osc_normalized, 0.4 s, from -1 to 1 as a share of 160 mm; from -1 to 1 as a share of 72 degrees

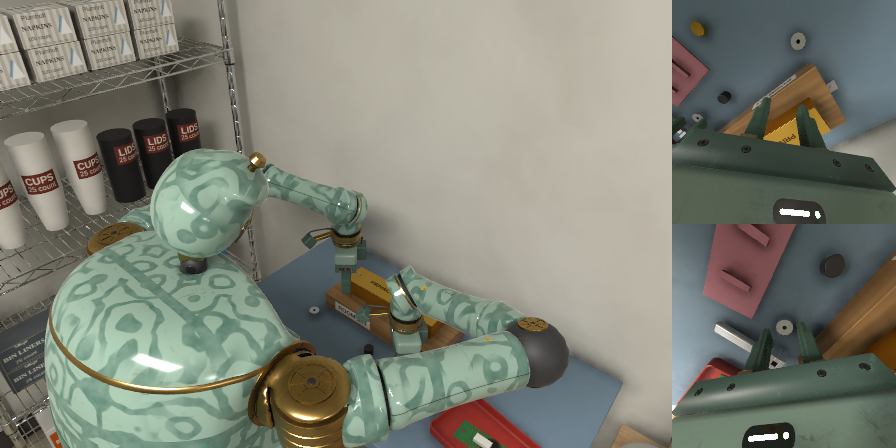R 421 -148 886, -1 0 -100, 71 70 -1, 35. L 483 60 962, 1 0 -100, 77 64 1, 37. Base. Camera -195 -528 1714, 62 56 -55, 67 -74 -1

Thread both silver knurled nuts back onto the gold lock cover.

[0.000, 0.000, 0.000, 0.000, 0.000, 0.000, 0.36, -0.239, 0.342, -0.317, -0.002, -0.003, 0.412, 0.34, 0.000, 0.000, 0.000]
